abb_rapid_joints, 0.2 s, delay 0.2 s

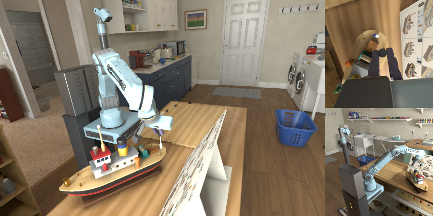R joints 45 43 13 70 -19 102 -160, 544 -290 1033, -1 46 -89, 100 3 0, 15. Torso joints 505. Base. Camera 840 -836 1390, -40 83 -39, 91 41 -6
MoveAbsJ [45.0,43.0,13.4,69.9,-18.5,101.6,-160.0], vmax, fine, tool0;
g_MoveTo 15.1;
Set_torso [505.4];
Set_base [0.0,0.0,0.0];

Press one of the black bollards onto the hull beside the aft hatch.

MoveAbsJ [46.7,48.1,13.8,70.7,-15.1,96.8,-159.8], vmax, fine, tool0;
g_MoveTo 0.0;
Set_base [0.0,-0.1,0.0];
